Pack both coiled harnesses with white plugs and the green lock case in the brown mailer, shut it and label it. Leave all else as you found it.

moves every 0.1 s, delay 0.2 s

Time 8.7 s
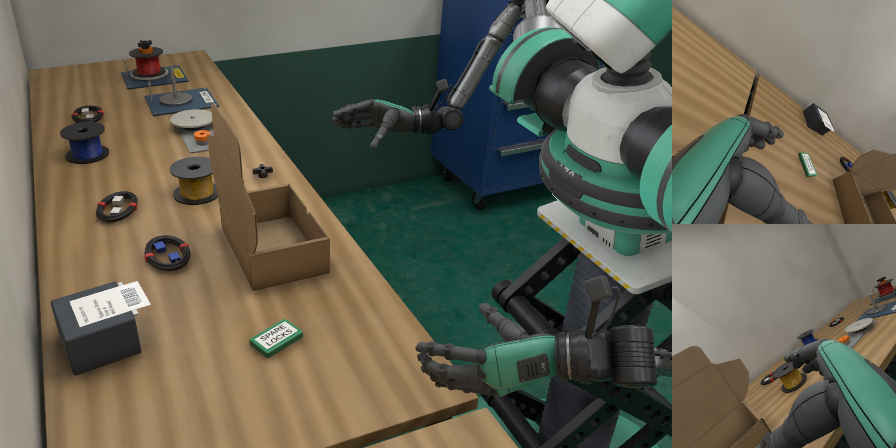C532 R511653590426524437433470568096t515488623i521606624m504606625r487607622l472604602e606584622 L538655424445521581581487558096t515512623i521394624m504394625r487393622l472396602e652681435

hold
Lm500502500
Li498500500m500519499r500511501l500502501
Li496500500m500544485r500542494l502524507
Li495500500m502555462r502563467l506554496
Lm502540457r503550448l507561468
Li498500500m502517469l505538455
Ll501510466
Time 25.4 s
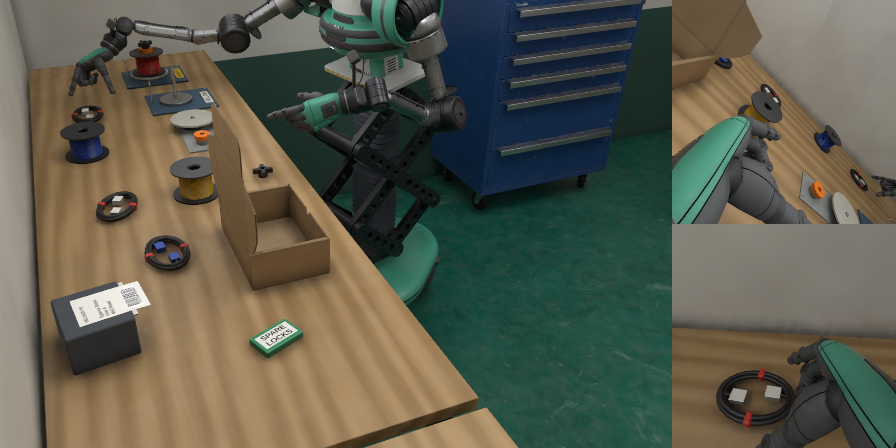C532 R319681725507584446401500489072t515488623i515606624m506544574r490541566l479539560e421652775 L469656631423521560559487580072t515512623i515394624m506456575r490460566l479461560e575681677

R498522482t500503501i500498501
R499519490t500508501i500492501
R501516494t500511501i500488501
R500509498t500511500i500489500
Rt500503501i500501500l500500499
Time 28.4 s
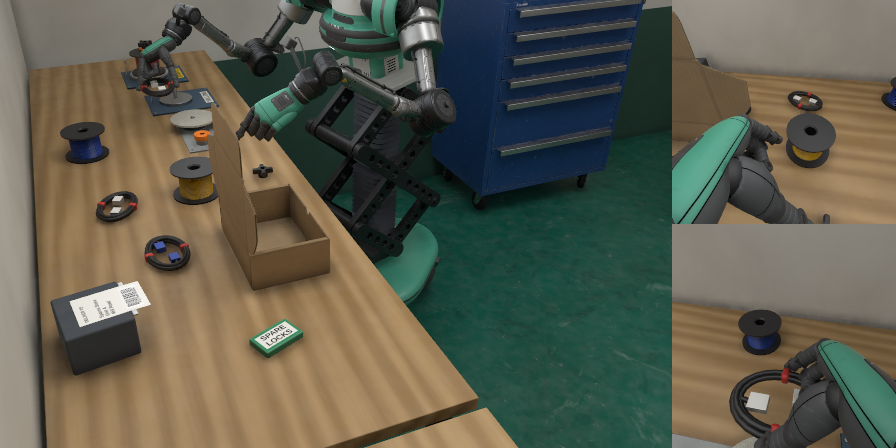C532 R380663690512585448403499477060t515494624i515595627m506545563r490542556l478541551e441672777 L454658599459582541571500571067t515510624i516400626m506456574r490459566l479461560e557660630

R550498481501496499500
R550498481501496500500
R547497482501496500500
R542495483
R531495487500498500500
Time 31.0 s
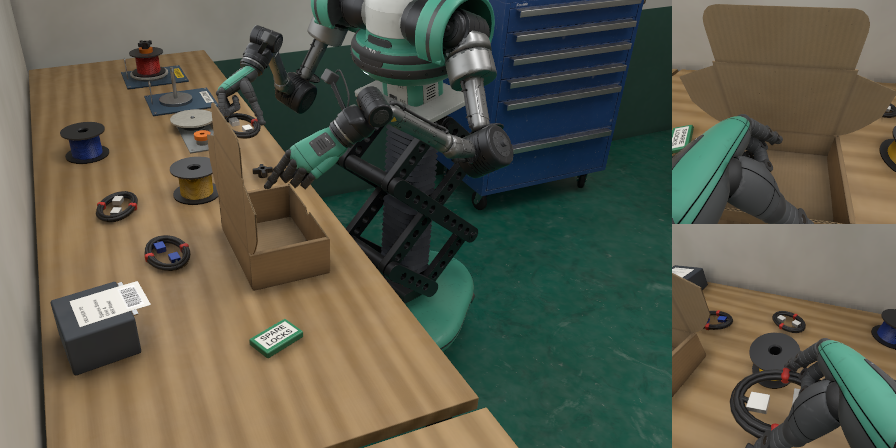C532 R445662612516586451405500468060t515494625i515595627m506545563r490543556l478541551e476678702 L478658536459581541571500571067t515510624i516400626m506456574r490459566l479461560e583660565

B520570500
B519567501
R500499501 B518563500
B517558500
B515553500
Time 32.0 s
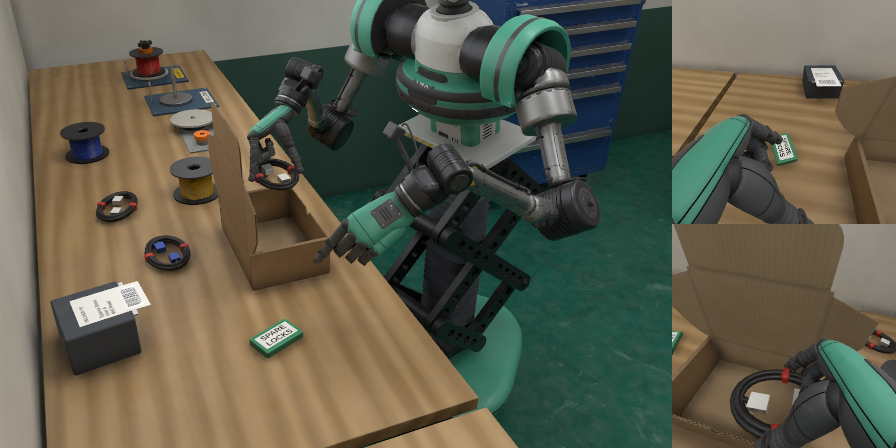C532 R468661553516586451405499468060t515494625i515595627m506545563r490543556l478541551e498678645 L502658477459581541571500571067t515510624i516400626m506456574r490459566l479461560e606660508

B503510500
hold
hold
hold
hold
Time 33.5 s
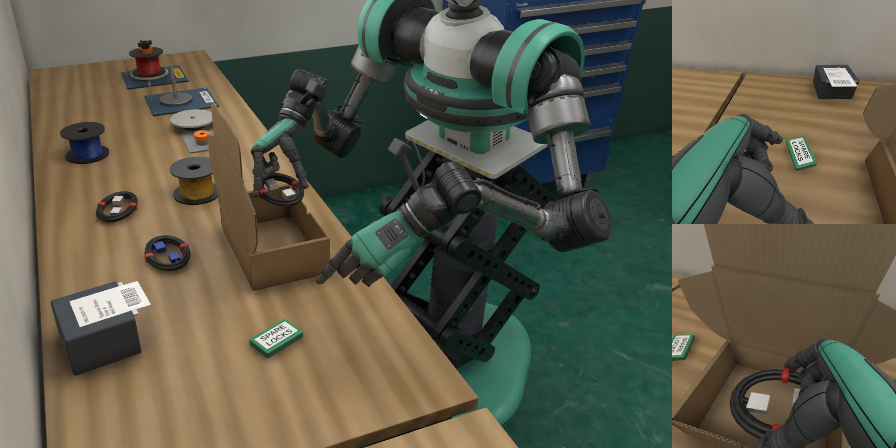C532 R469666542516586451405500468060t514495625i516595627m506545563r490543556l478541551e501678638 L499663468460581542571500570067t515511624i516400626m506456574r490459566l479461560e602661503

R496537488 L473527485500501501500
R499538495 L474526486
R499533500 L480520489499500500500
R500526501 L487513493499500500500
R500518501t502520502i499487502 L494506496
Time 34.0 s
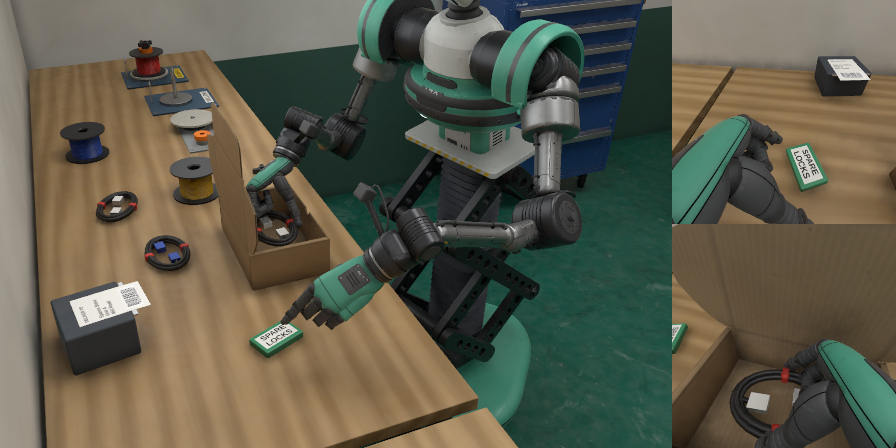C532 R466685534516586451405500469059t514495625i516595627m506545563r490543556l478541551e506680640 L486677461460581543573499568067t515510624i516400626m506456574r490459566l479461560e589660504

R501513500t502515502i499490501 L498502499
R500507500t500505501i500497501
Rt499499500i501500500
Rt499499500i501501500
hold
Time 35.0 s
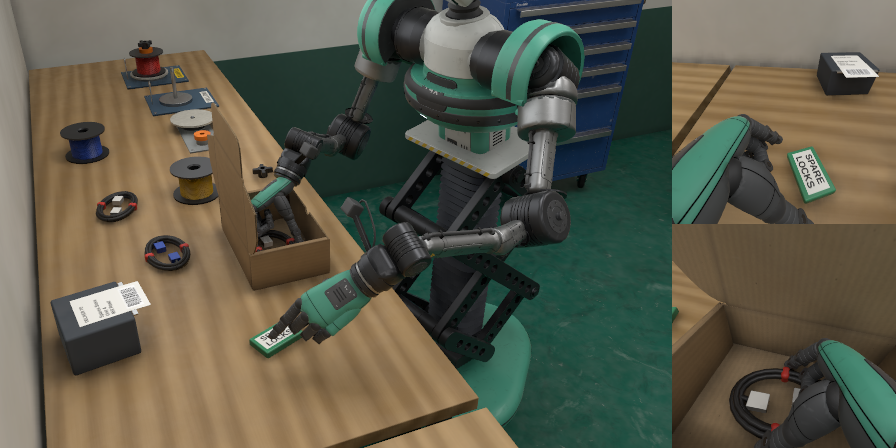C532 R466692535516586451405500469063t515493624i516597626m506545563r490543556l478541551e507681642 L483680459461582542573500568067t515511624i516400626m506456574r490459566l479461560e587660504

R498462511t500499500m500500502r500499501l500499501 L476519512
R498455517t500497500i499503499m500499506r500499502l501498503 L479522511
R498457524501501499500i499504499m500498507r500498506l501498505 L486521509t500495501i499500500
R497470537501502499500t500495499i499508498m500499507r500499504l500499503 L493519506t500489501i500506500
R494485548501504499500m500500505r500499507l500500502 L497516504t500487501i500509500
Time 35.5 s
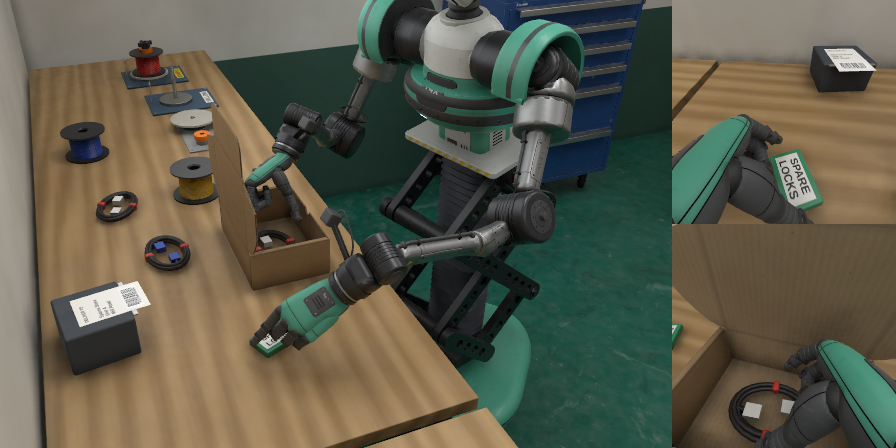C532 R465675540515586451405500469063t515492624i516598626m506544567r490542557l478540553e502679642 L474688464461581543573500568067t515510624i516400626m506456574r490459566l479461560e580661507

R489496553502505499500i500504499r500499505l500500502 L498509502t500489500i500509499
R484498553502505499500r500499503e504498540 Lt500497500i500502500
R477499550502505499500m500500501r500500502e502496537 Lt499495501i500504501r500500499l500500499
R470499546501506499500r500500501l500500502e501495531 Lt499488501i500512502m500500497r500500497l501500497
R463498540501506499500e499494522 Lt499482501i500518501
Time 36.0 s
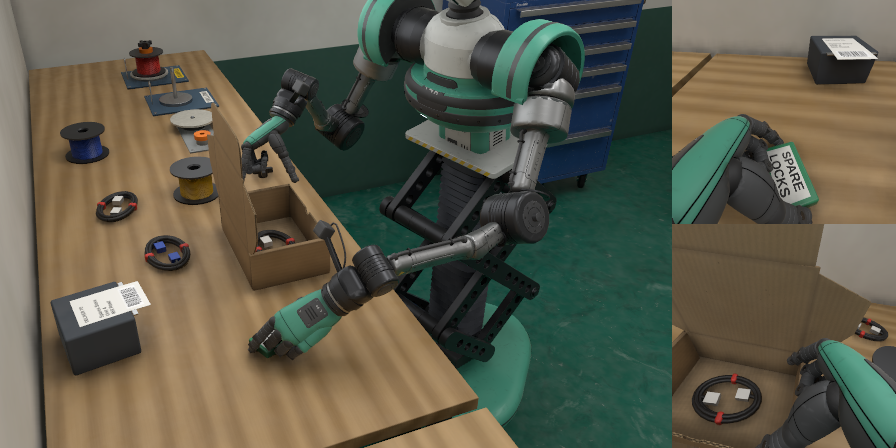C532 R461669562513586451403501476071t515488623i515605624m506543573r490540565l478539557e503679655 L472693465460581542573500568053t516500624i515407625m506456574r490459566l479461560e579662508

R459497535501506499500 Lm500500497r500500497l501499497
R454497529501506500500l501500501 Lt499482500i501518500m500500497r500500497l501499497
R451498523501506500500 Lm500500497
R449498517501506500500 Lm500500497r500500497l500500498
R448499513500506500500 Lm500500497l500500498
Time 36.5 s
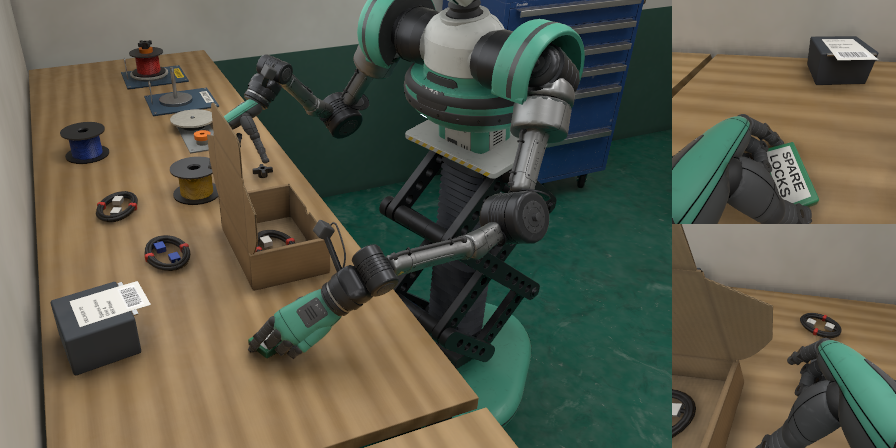C532 R443667582510587451401503486071t515488623i515605624m506543574r490540566l478539559e502676666 L472693465460581542573501568051t516498625i515408626m506456570r490459562l479460556e579662508

R447501510500506501500 Lm500500497r500500497l500500498
R446503507499506501500
R446505505499506501500 Lm500500497r499499498l500499499
R447508504499506501500
R448512503499506502500
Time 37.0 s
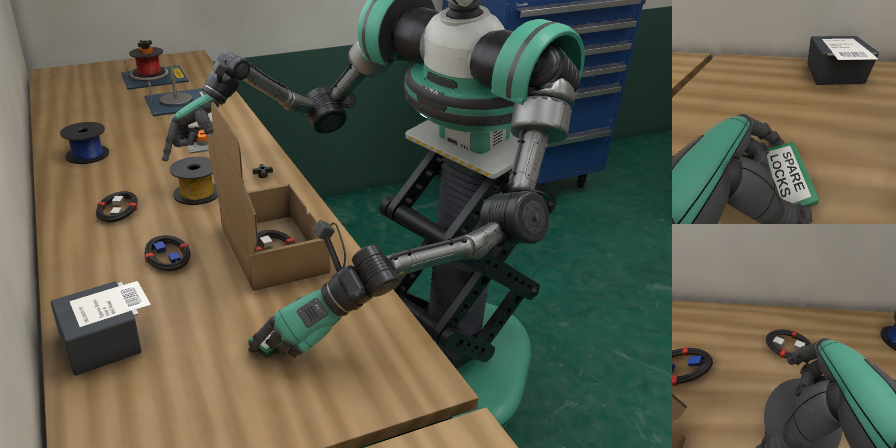C532 R413667589505587450400504497071t515488623i515605624m506543574r490540566l479539559e490670661 L472693465460581542573500568051t516498625i516409626m506456565r491460558l479460552e579662508

R449516503498506502500 Lt498482500m500499499r500499499l500499499
R454520504497506502500
R461522505497506502500
R472519504498505502500 Lr500499499
R483513502
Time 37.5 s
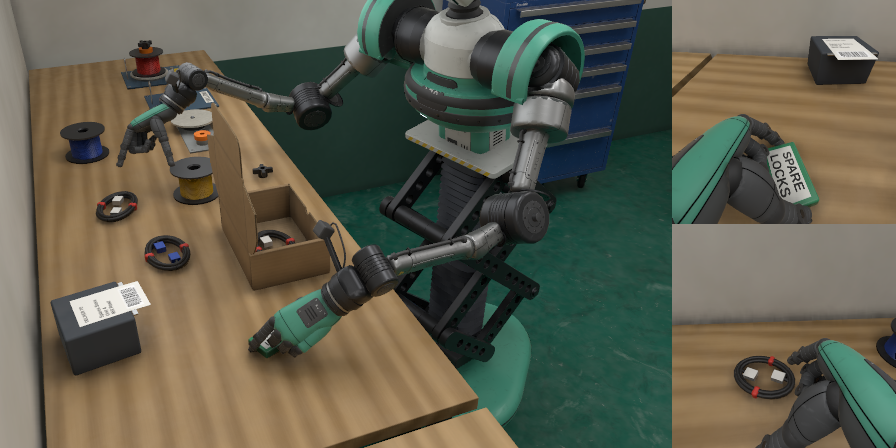C532 R387674592498585447400502506071t515488623i515605624m506543574r490540566l479539559e482665654 L472693465460581542573500568051t516498625i516409626m506455563r490458557l478458551e579662508

R492507501
hold
R500500499
hold
hold
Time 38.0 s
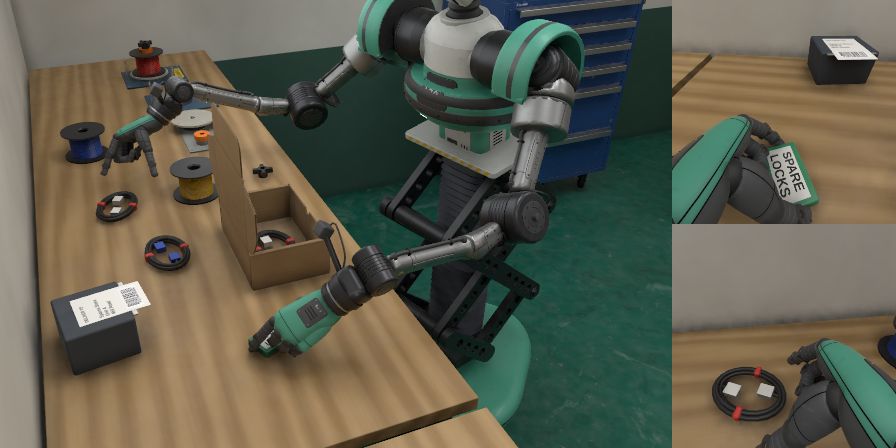C532 R380679594495584446400501509071t515488623i515605624m506543574r490540566l479539559e481664653 L472693465460581542573500568051t516498625i516409626m506455562r490457556l478458551e579662508

hold
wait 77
R498502496 L501497501
R495505491 L501491501
R492510482500499500500 L500478500
R490514477500498501500 L502467502
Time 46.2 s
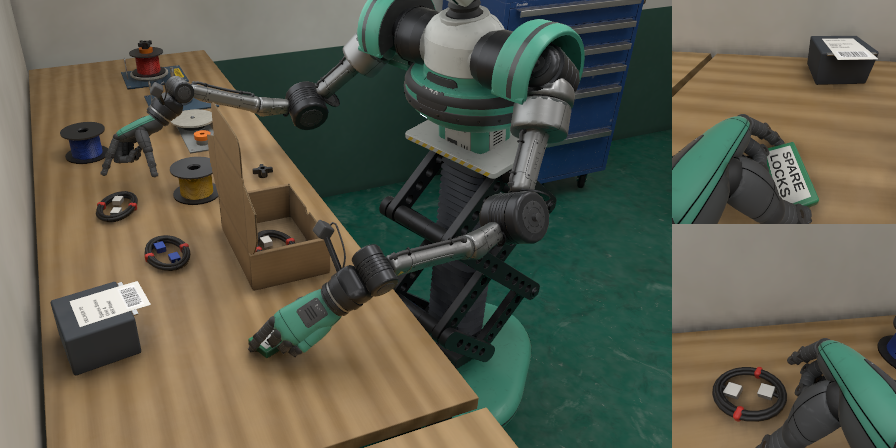C532 R380679593495584446400500510071t515488623i515605624m506543574r490540566l479539559e481664652 L472693465461582542573500568051t515498625i516409626m506455562r490457556l478458551e579662508

R490516475500498501500 L511463507
R491517479500498500500 L521467512500501500500
R495518484 L529471517
R497518489t500507501i500493501 L534473521500501500500t502483500
R499516493t500512501i500487501 L538475523500502500500
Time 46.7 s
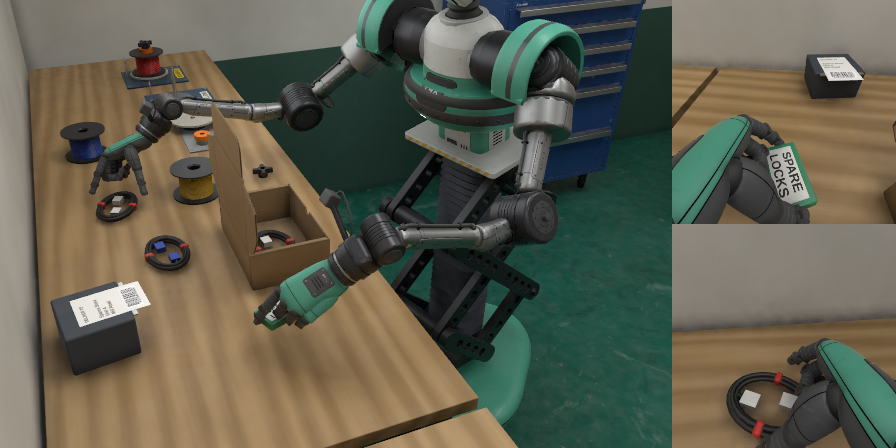C532 R375686583497584446400500506071t515488623i515605624m506543574r490540566l479539559e478661644 L476678468460582542573500568051t514498625i516409626m506455562r490457556l478458551e584661506

R500512496t500511502i500489502 L538477524
Rt500507501i500494501m500500499r500500499 L536482523500502499500
R501506500t500513502i500488502m500500497r500500497l500500498 L532487521
Rt500520502i500480502 L524493515
Rm500500497r500500497l501500497 L515496510
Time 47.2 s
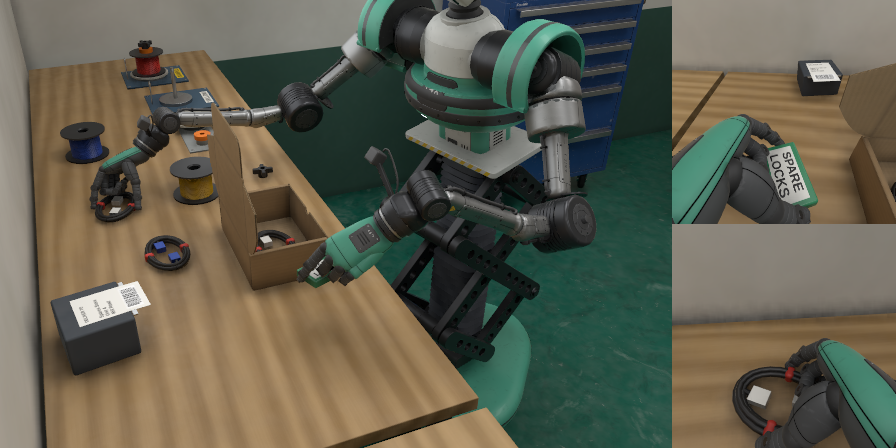C532 R374692579496584446400500506058t515497625i515596625m506543573r490540566l479539559e477660640 L496666480461582542575501567051t515498625i516409626m506455562r490457556l478458551e605664507

Rt500521501i501481501m500500497r500500497
Ri501481501m500500497r500500497l501501498
Rm500500497r500500497l500500498 L500500500501501499500
L500500500t503482500i500517500
Rm500500497r500500497l500500498
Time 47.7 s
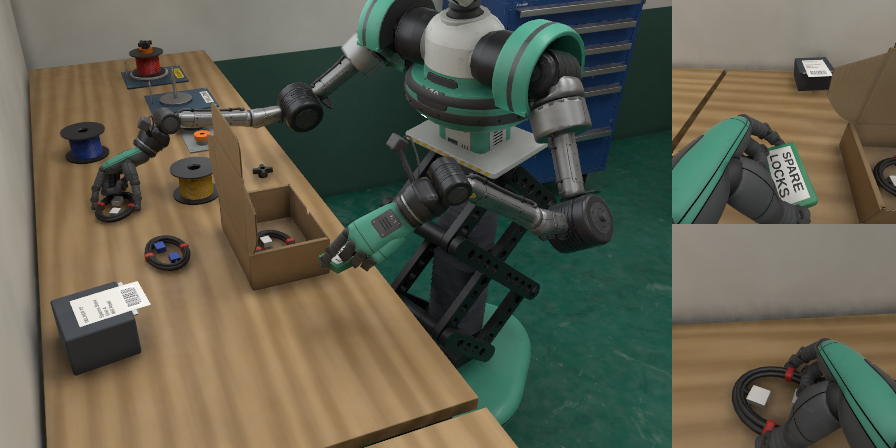C532 R374692579496584446400499506056t516497625i516594626m506543568r490540561l479540555e478660640 L501664484462582543575500566051t515498625i516409626m506455562r490457556l478458551e609665507

hold
Rm500500497r500501497l500501498
Lt500483500
L498500499
Rm500501499r500501499l500501499
hold
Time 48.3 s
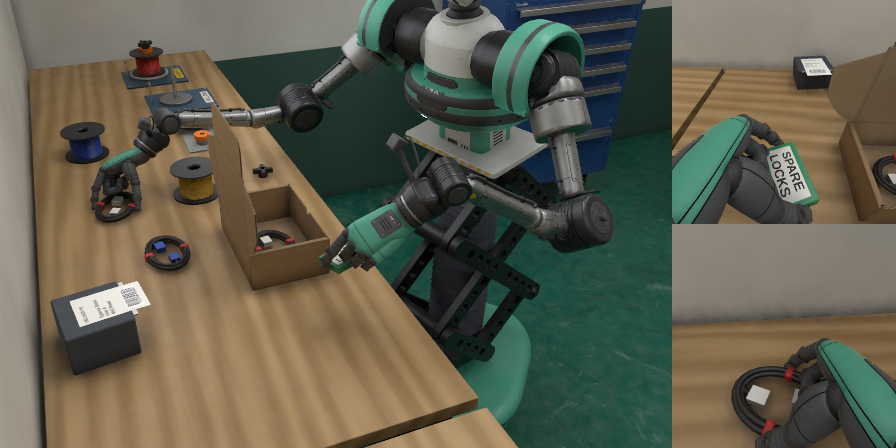C532 R374692579496584445400499506056t516497625i516594626m506543564r490541557l479540552e478661640 L502664484463582544575500566051t517498625i515409626m506455562r490457556l478458551e608664507

hold
R500498500m500501500r499501499l500501499
R501489500 Lt499483500
R503473502500499499500
R509459505500498500500
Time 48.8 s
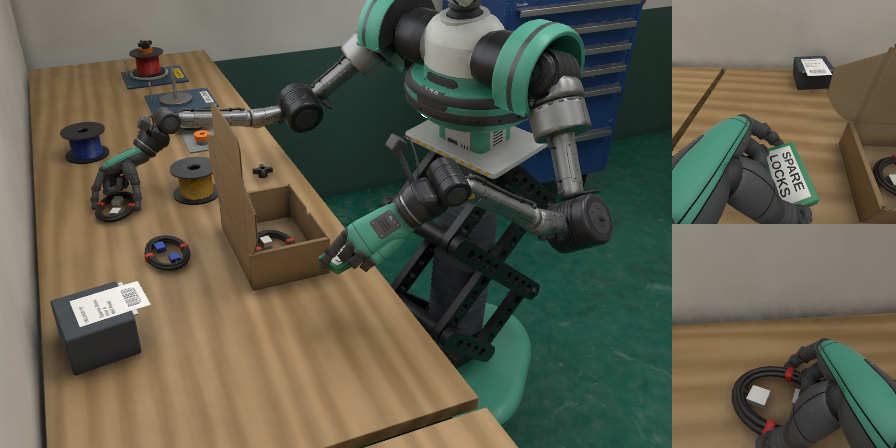C532 R374692579497584446400500506057t515497625i516594626m506545563r490542556l478542551e478660640 L501664484463582544575500566051t516498625i515409626m506455562r490457556l478458551e608664507

R523457510500496500500
R537463513501494500500
R545469515501492500500
R548472515501492500500
R550477516501492499500e517511532
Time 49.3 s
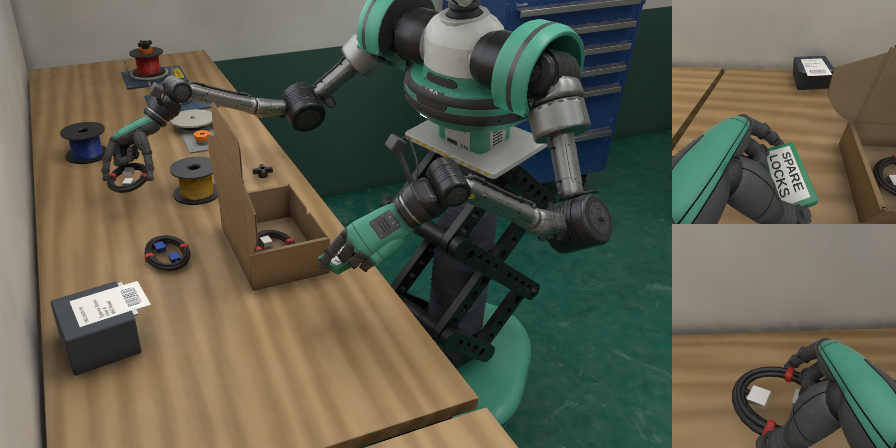C532 R388672584500584446400499499057t515497625i515594626m506545563r490542556l478542551e481664650 L501664484463582544575500566051t515498625i515409626m506455562r490457556l478458551e608664507

R552482515500492499500
R554488515500492499500
R555493514501492499500
R556497513501493499500
R556499510501493500500
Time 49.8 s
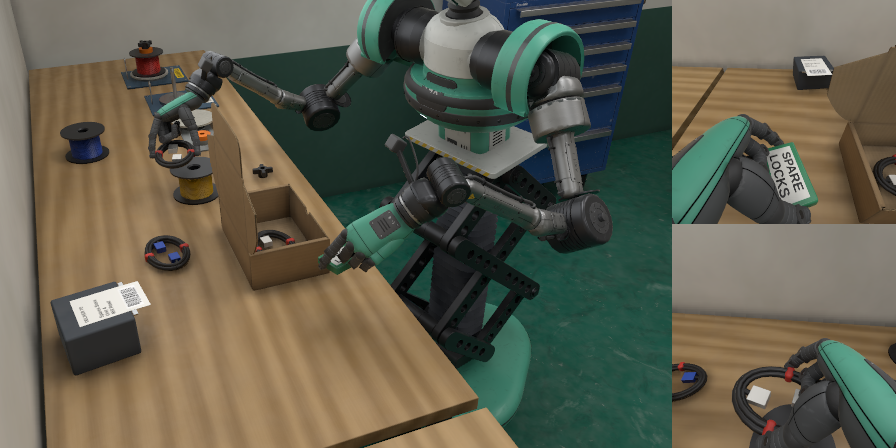C532 R412664590506585448401499487057t515498625i515594626m506545563r490542556l478542551e489669662 L501664484463582544575499566051t515498625i515409626m506455562r490457556l478458551e608664507

R557500502501495500500
R556500492501496499500
R550500478500499499500
R544499465500501499500
R536499455500503499500
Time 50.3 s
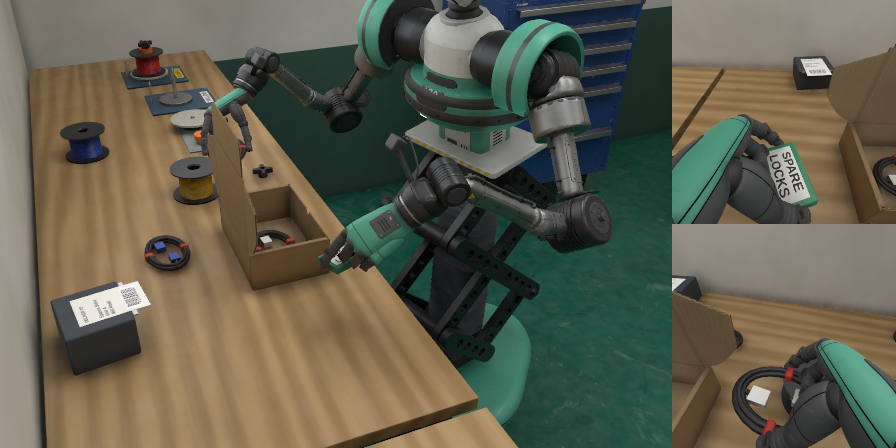C532 R440664590510586450402499479057t515497625i515594626m506545563r490542556l478542551e504675671 L501664484463582544575500566051t515498625i515409626m506455562r490457556l478458551e608664507

R530499450500505499500
R526499448500507499500
R524498447500508499500
R523497446500510499500
R522497446500511500500
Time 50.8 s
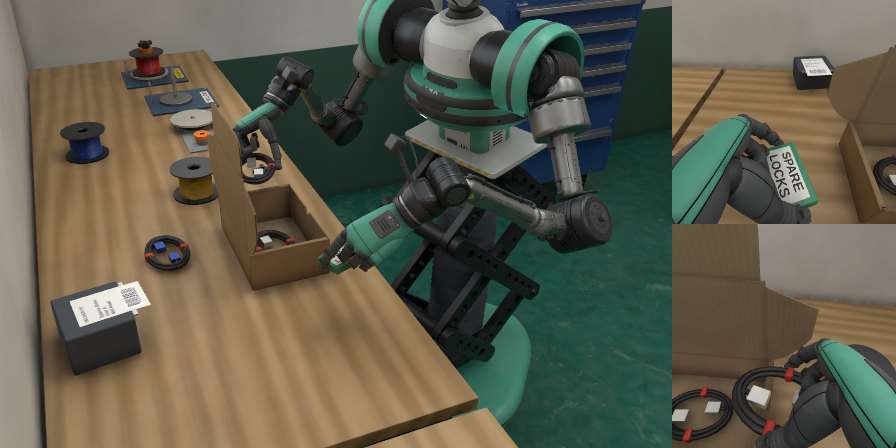C532 R458664564505586449400500490057t515498625i515594626m506545563r490542556l478542551e502678653 L501664484463582543575500566051t515498625i515409626m506455562r490457556l478458551e608664507

R521496449500511500500e493493449
R519496453500511500500e483485458
R513497466500509500500e480483471
R508498479500505500500e484486483
R504499491500502499500t502520501i500481501r500501500e492492492
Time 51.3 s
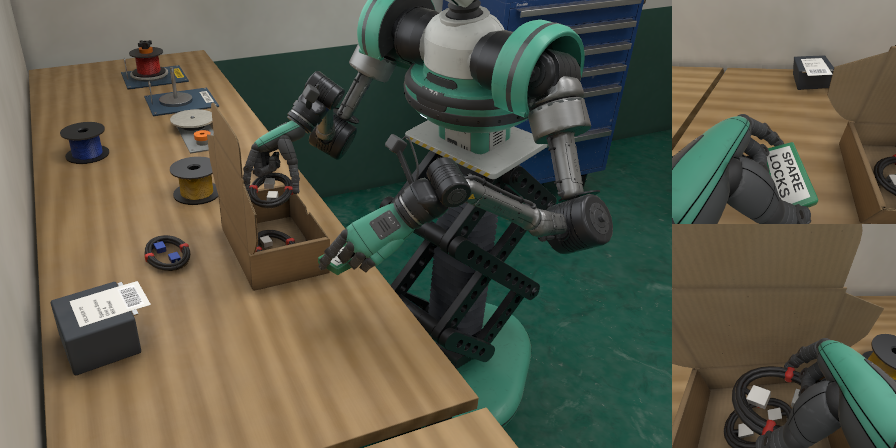C532 R466663540495586449400500508057t515498625i515594626m506545563r490542556l478542551e498676632 L501664483463582543575500566051t515498625i515409626m506455562r490457556l478458551e608665507

Re497497498
hold
R500500500
B500501499
B499507491
B498518476
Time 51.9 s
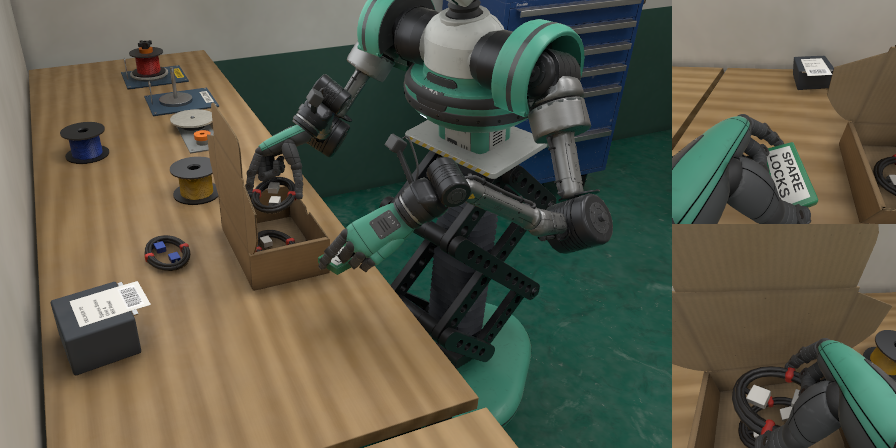C532 R467663537494586449401500512057t516497625i515594626m506545563r490543556l478542551e494672628 L501664484463582544575500566051t515498625i515409626m506455562r490457556l478458551e608664507

B497531459
Rt499521501 L503500498500500501500 B497541447
B497547439
B497548437
B497545440
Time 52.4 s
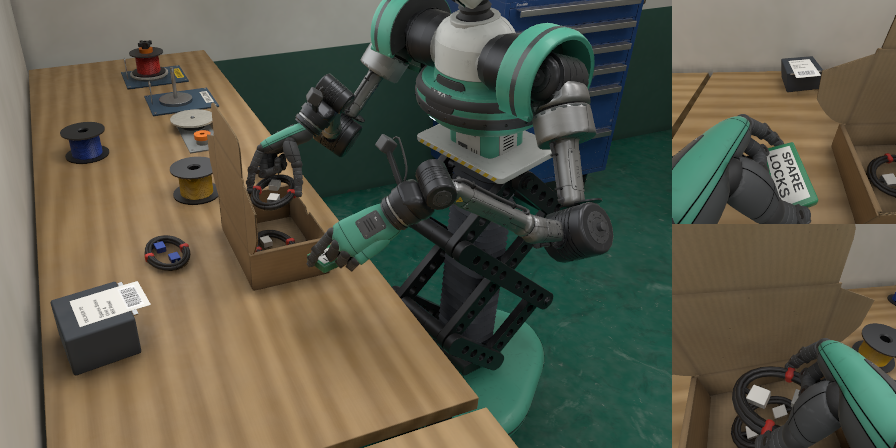C532 R467663541489586450402500522057t516497625i515594626m506545563r490543556l478542551e503672628 L496664484467582547582500558051t515498625i515409626m506455562r490457556l478458551e605665496

B497537450
B498526464
B499513481
hold
hold
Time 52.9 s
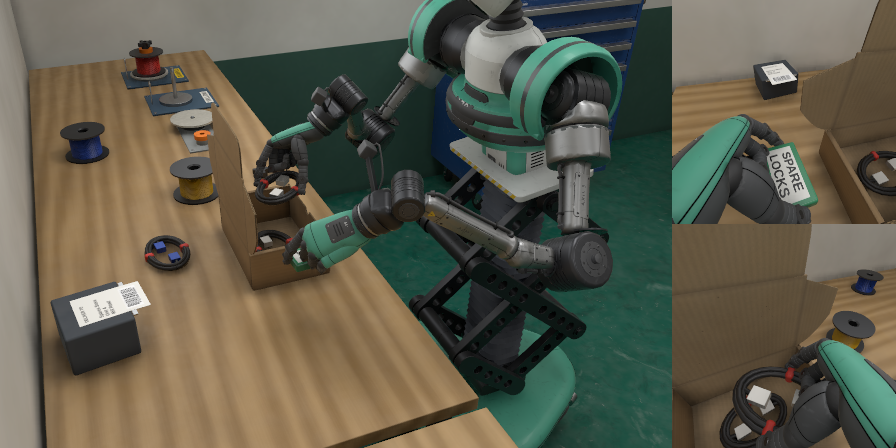C532 R470663545479586453408500540057t514498625i515594626m506545563r490543556l478542551e521672625 L487664485476582553591500541051t515498625i515409626m506455562r490457556l478458551e596665477

hold
hold
hold
hold
hold
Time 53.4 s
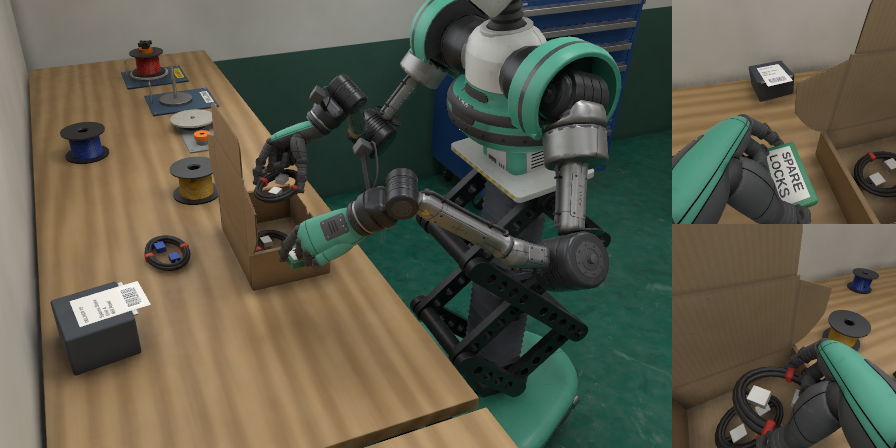C532 R469663547479586453409500541057t514498625i515594626m506545563r490543556l478542551e522672625 L486664486477582553592500540051t515498625i515409626m506455562r490457556l478458551e595665476

hold
R499504495e495496501
R497509488e491493501
R493517479e493495495
R491524473e499498488
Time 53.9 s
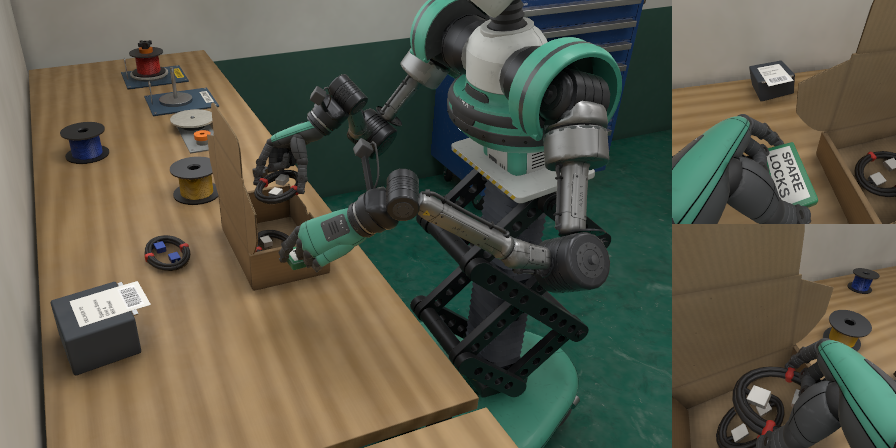C532 R469663546479586453409500541057t514498625i515594626m506545563r490543556l478542551e521671625 L486664486477582553592500540051t515498625i515409626m506455562r490457556l478458551e595665476

R493533475e505503490
R495536482e508505495
R498534491e509507502
R500528497e508506505
R500521500e506505505
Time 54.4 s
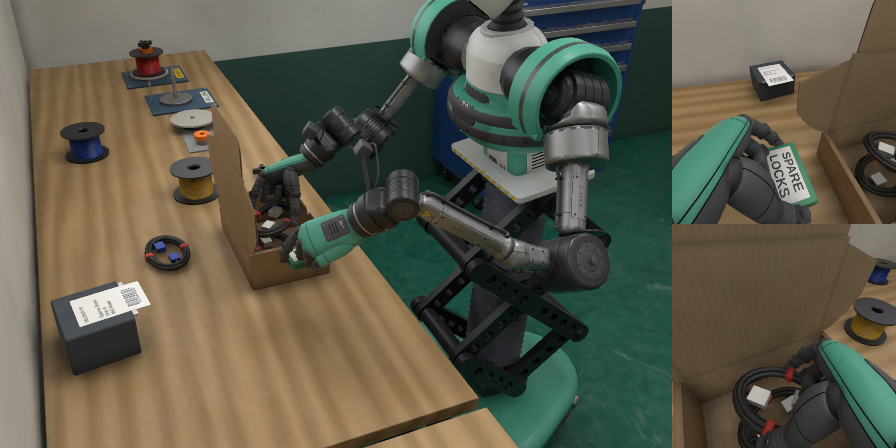C532 R465677535479586453409500541057t514498625i515594626m506545563r490543556l478542551e521671622 L486664486477582553592500540051t515498625i515409626m506455562r490457556l478458551e595665476

R500516501t501515501i501486501e504503504
R500509500t500505501i500495501
R500503500t500499500i500501500
Rt500499500i500501500
Rt500499500i500501500
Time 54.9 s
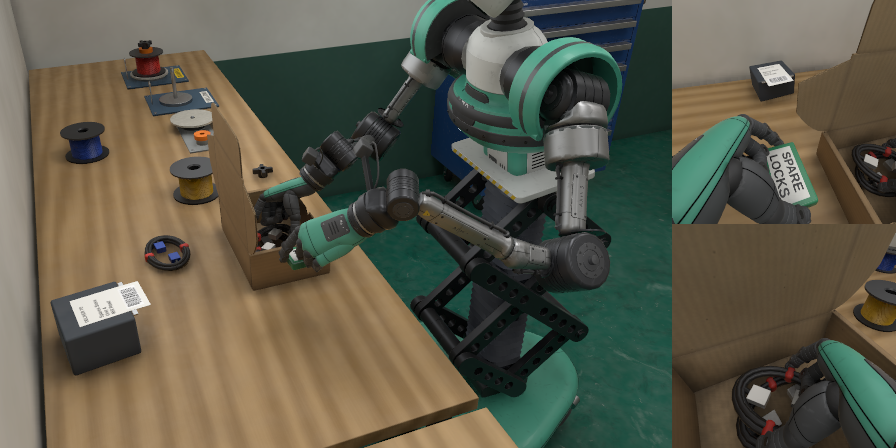C532 R465687534479586453409500541058t515497625i515595626m506545563r490543556l478542551e524673624 L486664486477582553592500540051t515498625i515409626m506455562r490457556l478458551e595665476

Rt500498500i500502500
Rt500497500i500503500
hold
Ri500502500m500499504r500499502l500499501
Rm500499507r500499504l501497503
Rm500499505
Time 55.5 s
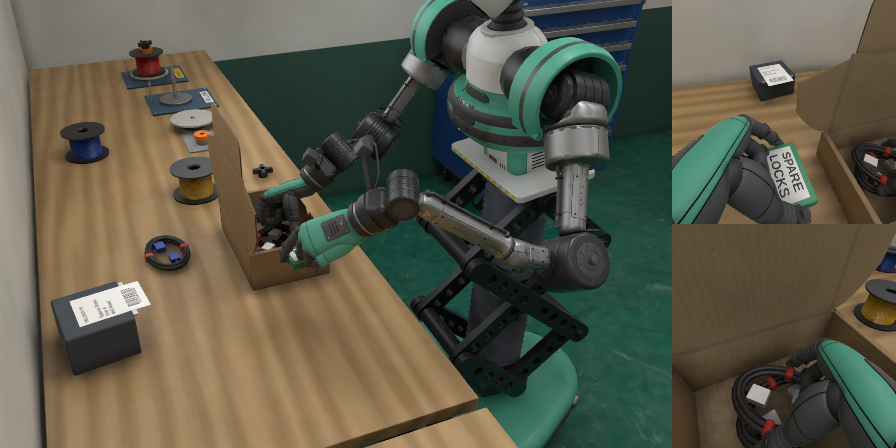C532 R465688534479586453409500541066t515492624i515600625m506545563r490543556l478542551e524673624 L486664486477582553592500540051t515498625i515409626m506455562r490457556l478458551e596665476

Rm500500503r500500503l501498502
Rr500500502l500500502
hold
Rr500499501
R500499500r500499501l500501501 L500499501
R501494501 L498500506
R501487503 L495500514
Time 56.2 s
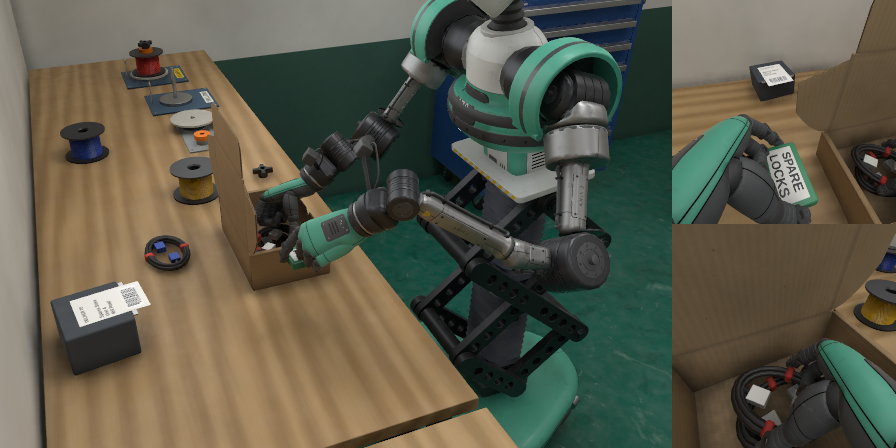C532 R465688534479586453409500541065t515492624i515600625m506544570r490541562l478539555e524673624 L486664486477582553592500540051t515498625i515409626m506455562r490457556l478458551e595665476

R503475507m500500501r500500501l501500501 L490500528
R505465511m500500503r500500502l501500502 L486500540
R505457517500499500500i500502499e490494505 L483501549
R503455522499498501500t500503500i501500500m500500503r500499503l500499503e488493510 L482501552
R495456526497495502500t500508500i500494500e488493517 L481501554
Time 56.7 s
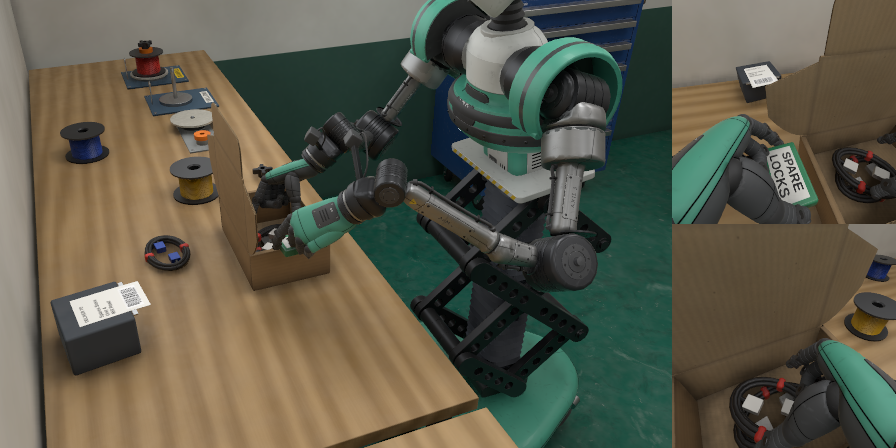C532 R467676537479586453409500541065t515492624i515600626m506544572r490541563l479540557e522672624 L482665498477582553592500540051t515498625i515409626m506455562r490457556l478458551e592666479

R488458529496493503500t500512500i500492499e490493523 L481501553
R484459531496491504500t500511500e491492526 L482501550
R484460531496490504500t500511500e491491526 L484501545
R483461531495490503500t500511500i500495499e492491525 L489501534
R480462532494490502500t500510500i500489500e493490524 L493500521
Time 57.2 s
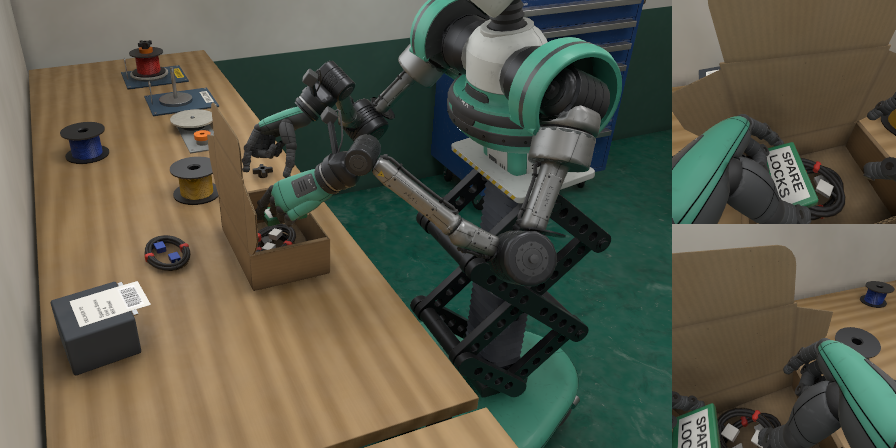C532 R463654551481582446405498530047t515505625i515589626m506544574r490540566l478539560e517668633 L472665525477582552592500540051t515498625i515409626m506455562r490457556l478458551e579670488

R475464532494488502500t500510500i500487500 L497500510
R470469531494487502500t500509500i500488500
R463479528494488501500t500508500i500488500
R457489525494488499500t500508500i500493500
R456499520494490498500t500503500i500495500
